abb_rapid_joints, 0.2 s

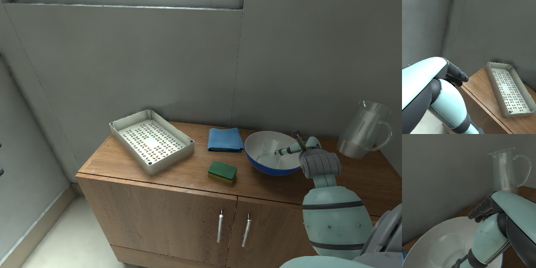R joints -12 14 43 127 0 -67 80, 388 -601 143, 75 -13 -65, -10 -99 9, 86, tips 15 -1 125, 21 98 126, 4 100 125, -13 100 122. L joints 48 29 -22 117 55 -89 79, 558 93 330, 1 -76 -65, -97 -16 17, 96, tips 15 12 123, 21 -106 124, 4 -106 125, -13 -107 122. Torso joints 430. Camera 121 -50 590, 65 -47 -59, -58 -82 1
T_ROB_R: MoveAbsJ [-11.8,13.6,43.5,127.0,-0.4,-66.6,80.0], vmax, fine, tool0;
T_ROB_R: g_MoveTo 85.6;
T_ROB_R: Set_thumb [15.0,-1.1,124.9];
T_ROB_R: Set_index [20.6,98.4,126.5];
T_ROB_R: Set_middle [4.1,100.4,125.5];
T_ROB_R: Set_ring [-12.8,100.4,121.9];
T_ROB_L: MoveAbsJ [47.8,29.1,-21.8,117.0,55.3,-89.2,78.7], vmax, fine, tool0;
T_ROB_L: g_MoveTo 96.0;
T_ROB_L: Set_thumb [15.0,12.0,123.1];
T_ROB_L: Set_index [21.1,-105.6,124.2];
T_ROB_L: Set_middle [4.0,-106.2,125.3];
T_ROB_L: Set_ring [-12.6,-106.9,121.5];
Set_torso [430.1];

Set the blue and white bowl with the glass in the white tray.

T_ROB_R: MoveAbsJ [-16.5,14.1,43.2,128.2,0.5,-60.6,76.9], vmax, fine, tool0;
T_ROB_R: g_MoveTo 70.0;
T_ROB_R: Set_thumb [15.0,7.7,124.9];
T_ROB_R: Set_index [20.6,92.1,125.7];
T_ROB_R: Set_middle [4.1,89.4,125.5];
T_ROB_R: Set_ring [-12.8,90.3,122.0];
